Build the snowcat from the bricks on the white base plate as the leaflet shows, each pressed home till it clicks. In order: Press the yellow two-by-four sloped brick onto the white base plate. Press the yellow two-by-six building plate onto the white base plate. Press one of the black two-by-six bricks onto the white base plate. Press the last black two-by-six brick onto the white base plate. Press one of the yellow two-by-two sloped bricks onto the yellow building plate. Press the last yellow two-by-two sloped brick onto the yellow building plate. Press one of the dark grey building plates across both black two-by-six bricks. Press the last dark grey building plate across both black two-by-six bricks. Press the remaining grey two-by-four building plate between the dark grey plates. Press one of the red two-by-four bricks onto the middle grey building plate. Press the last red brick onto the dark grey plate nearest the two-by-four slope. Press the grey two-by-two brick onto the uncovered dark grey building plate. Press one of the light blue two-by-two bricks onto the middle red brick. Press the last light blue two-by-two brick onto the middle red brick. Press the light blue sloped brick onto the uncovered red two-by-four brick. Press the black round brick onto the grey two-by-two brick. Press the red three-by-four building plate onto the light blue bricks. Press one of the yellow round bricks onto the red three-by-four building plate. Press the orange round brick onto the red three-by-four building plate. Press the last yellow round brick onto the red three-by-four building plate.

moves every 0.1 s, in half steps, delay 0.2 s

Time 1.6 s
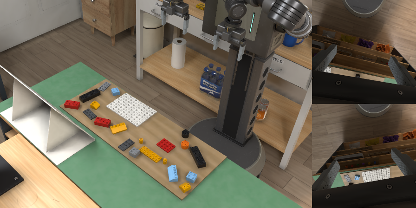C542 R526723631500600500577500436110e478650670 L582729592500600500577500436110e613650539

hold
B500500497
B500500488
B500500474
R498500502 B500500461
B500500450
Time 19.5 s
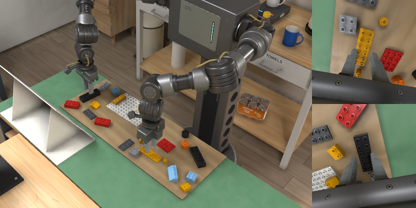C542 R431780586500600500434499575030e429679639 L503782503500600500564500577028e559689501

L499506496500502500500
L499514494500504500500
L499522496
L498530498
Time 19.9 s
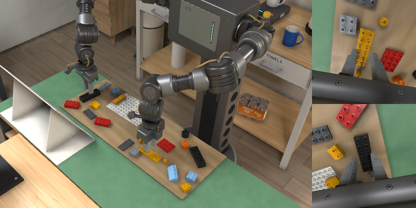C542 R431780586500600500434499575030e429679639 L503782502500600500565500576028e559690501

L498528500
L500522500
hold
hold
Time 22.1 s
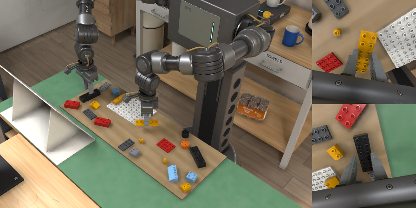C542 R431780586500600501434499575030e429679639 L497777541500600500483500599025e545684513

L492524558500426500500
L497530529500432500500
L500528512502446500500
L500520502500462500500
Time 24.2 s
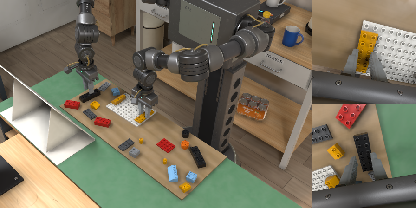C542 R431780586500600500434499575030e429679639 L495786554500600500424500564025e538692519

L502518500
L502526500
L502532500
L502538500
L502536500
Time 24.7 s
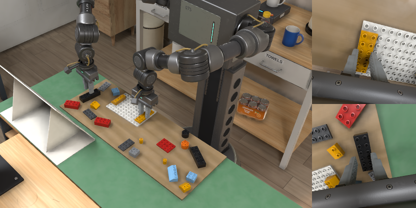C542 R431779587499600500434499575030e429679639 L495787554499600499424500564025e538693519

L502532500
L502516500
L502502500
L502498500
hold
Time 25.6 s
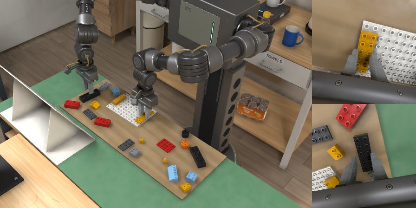C542 R431780586500600500434499575030e429679639 L495787554500600500424500564025e538693519

R503506504 L500500500500500500504
R503512508500502500500
R501518508
R501522504
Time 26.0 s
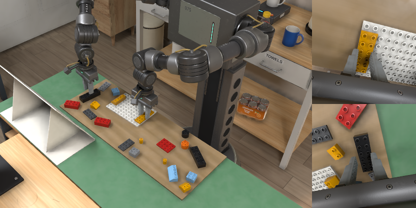C542 R431780587500600500434499575030e429680640 L495787554500600500424500565035e538693519

R500522500
R500518498 L500500500
R500512500 L500498500
L500496500
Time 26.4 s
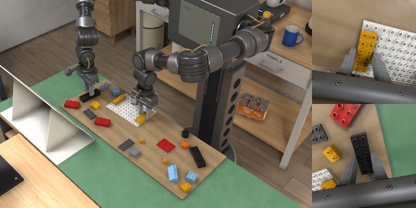C542 R431784587500600501434499575030e428683639 L495787554500600500424500564029e538693519

hold
hold
R502502500500500500471
hold
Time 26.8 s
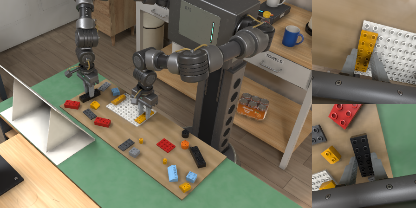C542 R431785587500600500434500575030e428683639 L495786554500600500424500564029e538692519

hold
hold
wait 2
R500484502 L500480500
R502466502500496500500 L504462497500498500500e508464497
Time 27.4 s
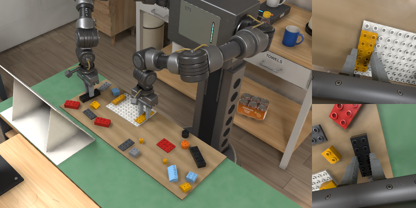C542 R431785587500600500434500575025e428683639 L495786554500600500424500564029e538692519

R515446495500482500500 L519454480500492500500e522444486
R535444492500462500500 L540460460500484500500e541444468
R566456482500440500500 L560472437500474500500
R591474474500424500500 L574486424502468500500
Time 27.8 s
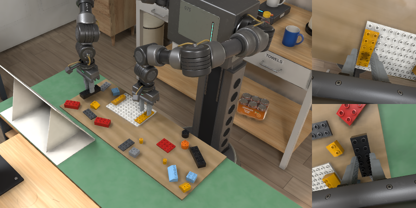C542 R434777587500600500426500567025e429677640 L499778551500600499420500560029e542683516

R604490469502418500500e531474446 L580496415502464500500
R605496471502418500500e534480441 L579498417500464500500
R605498473500416498500e540480438 L579498417500464500500
R605500475500414498500 L579498419500464498500
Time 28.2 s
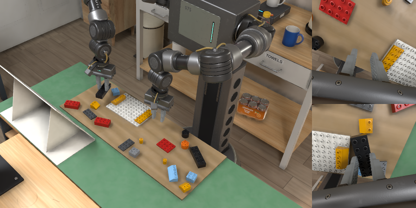C542 R454773581499600500402499518025e435671630 L514776535500600500408499539029e559682503

R605502475500416500500 L579498419500464498500
R605506473500416500500 L581500417500462500500
R591512476500420498500 L581500417500464500500e602502468
R572520481502428498500 L577500419500464500500e595498477
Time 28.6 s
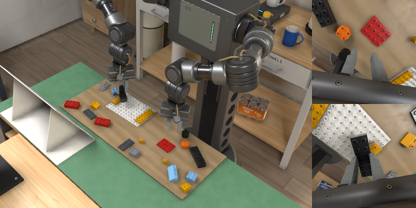C542 R475774576499600500409499459025e445669617 L530776518500600500401500515029e580683493

R543528490500444500500 L567502429500464498500
R519532495500460500500 L555506442500464498500
R506528499500478500500 L541510456500466500500
R500520500 L531514468498468500500
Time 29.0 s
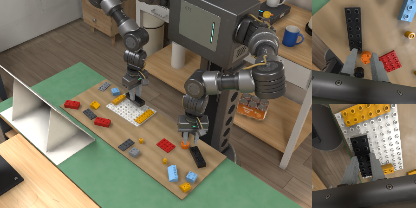C542 R485779573499600500433500426025e451672608 L544777504500600501401500490029e597683489

L519514480500476500500
R500502500 L508512490500482500500
L502508498
L500502500
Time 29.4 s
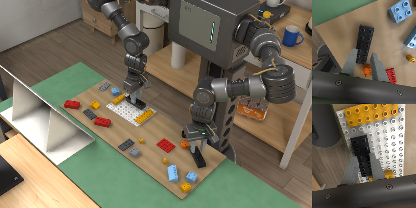C542 R485781573499600500436500423025e451674607 L548779499500600501404500472029e603686488

hold
hold
R502504500
R502508502
R502508502
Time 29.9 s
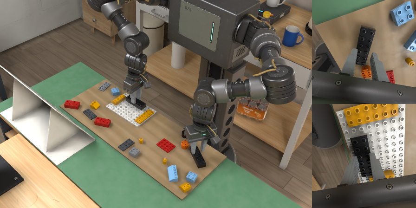C542 R485782573500600500436500423025e451674607 L549780499500600500404500470029e603686488

R500508500
R500508500
R500510500
R500512500
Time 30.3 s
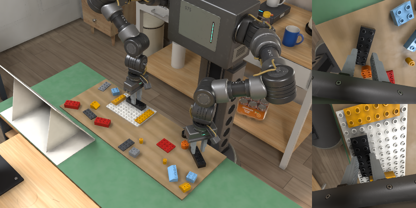C542 R486783573500600500436500423025e451675607 L548780499500600500404500470029e603686488

hold
R500512500500500498500
hold
hold
R500518500
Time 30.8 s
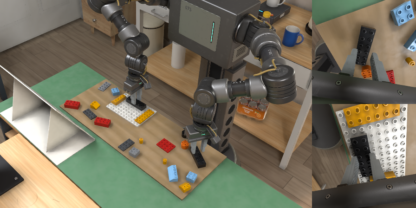C542 R486783573500600500436500424025e451675607 L549780499499600500404500471029e603686488

R500526500
R500532500
R500538500
R500536500
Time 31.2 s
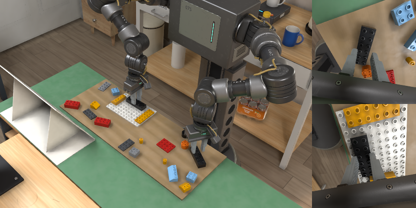C542 R486783573499600500435499424025e451676607 L549779499499600500404499471029e603686488

R500530500
R500516500e503504495
R500502500 L497502496
R500498500
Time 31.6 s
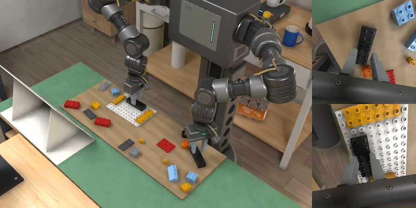C542 R486784573500600500435500424025e451676607 L549780499499600500404499471029e603686488

hold
hold
hold
hold
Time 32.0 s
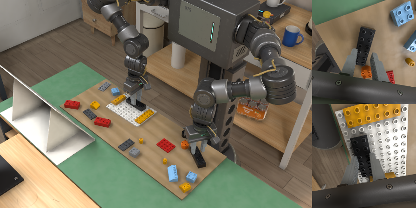C542 R486784573500600500436500423025e451675607 L549780499500600500404500470029e603686488

R498500500500500500510 L502508498
R500500500500500502504 L505514495
L506518497500498498500
L504520499
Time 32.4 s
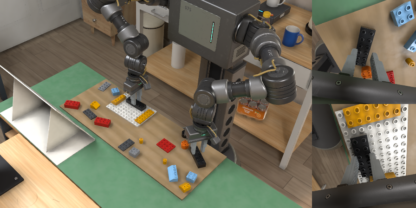C542 R485784573500600500436500423034e451675607 L549781498500600500404500471029e603687488

L500520502
L500518500
R498498500 L500512500
R500496500
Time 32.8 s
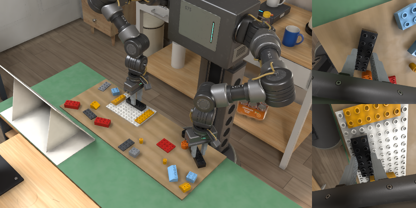C542 R486784573500600500436500424029e452675607 L549785498500600500405501470029e602689487

hold
hold
L500502500500500500471
hold
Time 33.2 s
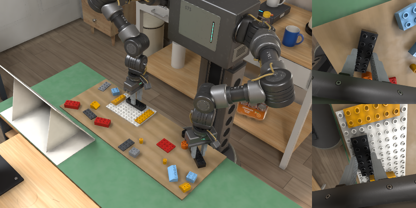C542 R486783573500600500436500423029e452674607 L549785498500600500405500470029e603690487

hold
hold
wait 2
R500480500 L500482502
R496462501500502500500 L498462502
